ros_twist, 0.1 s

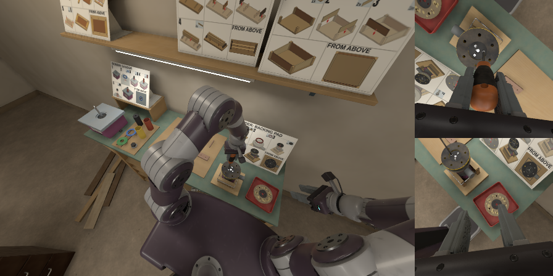R 324 -245 380, 33 47 -82, 82 -58 -1, 44. L 397 64 323, 1 0 -100, -42 91 -1, 33. Base. Camera 9 30 975, 55 25 -80, 42 -91 0

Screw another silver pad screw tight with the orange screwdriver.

right_twist: {linear: {x: 0.000, y: 0.000, z: 0.000}, angular: {x: 0.00, y: 0.00, z: 0.00}}
right_gripper: {position: 0.044}
left_twist: {linear: {x: 0.000, y: 0.001, z: 0.000}, angular: {x: -0.05, y: -0.01, z: -1.99}}
left_gripper: {position: 0.000}
cmd_vel: {linear: {x: 0.000, y: 0.000}, angular: {z: 0.00}}
